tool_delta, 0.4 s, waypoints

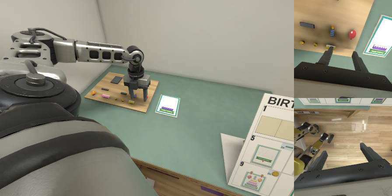R 388 286 -104, 0 100 0, 100 0 -7, 100. L -41 416 440, 4 100 -7, 95 -6 -32, 58. Base. Head 49 44. Camera 1323, 0 69 72, 100 0 0

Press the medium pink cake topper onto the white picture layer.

L494333493506506498500 B500500500 E500500
